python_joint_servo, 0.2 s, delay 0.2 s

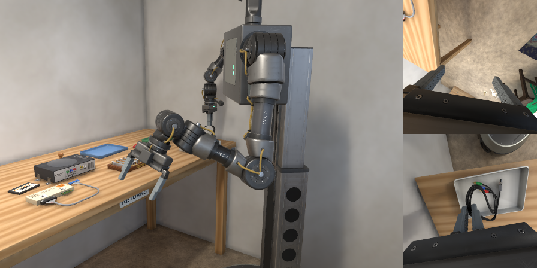R joints 44 110 -100 111 -35 -3 121, 131 -644 140, 0 0 -100, 54 84 0, 10. L joints 1 12 0 125 20 -99 42, 468 362 155, 47 13 -87, -77 54 -33, 110. Torso joints 865. Base. Camera 370 1280 520, -10 -97 -22, -100 10 1
right.servo_j([0.774, 1.913, -1.738, 1.946, -0.619, -0.059, 2.113])
right.gripper.move(0.010)
left.servo_j([0.014, 0.204, 0.007, 2.184, 0.355, -1.721, 0.733])
left.gripper.move(0.110)
torso.move(0.865)
base.move(0.000, 0.000, 0.000)

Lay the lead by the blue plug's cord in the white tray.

right.servo_j([0.832, 1.780, -2.007, 1.812, -0.409, -0.083, 2.544])
right.gripper.move(0.008)
left.servo_j([0.015, 0.204, 0.007, 2.183, 0.355, -1.721, 0.732])
